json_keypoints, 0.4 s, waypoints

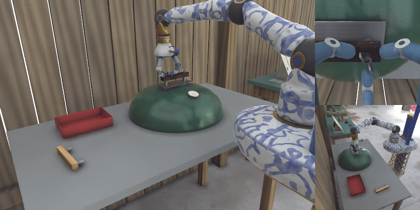R 657 59 193, -1 -2 -100, 52 86 -2, 37, tips 0 -27 133, 23 13 133, -23 13 133. Base. Camera -258 720 481, 78 -52 -36, -56 -82 -3
{"arm": {"points": [658.6, 61.6, 313.2, 642.6, 35.0, 193.9, 671.9, 83.6, 192.6], "thumb": [0.0, -26.5, 132.8], "index": [22.5, 13.2, 132.5], "middle": [-23.0, 13.4, 132.7]}, "base": [0.0, 0.0, 0.000]}

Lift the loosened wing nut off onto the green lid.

{"arm": {"points": [658.8, 61.4, 312.4, 646.6, 42.4, 192.9, 667.9, 75.4, 192.0], "thumb": [0.0, -14.7, 132.8], "index": [13.9, 8.1, 132.5], "middle": [-13.9, 8.3, 132.7]}, "base": [0.0, -0.2, 0.000]}
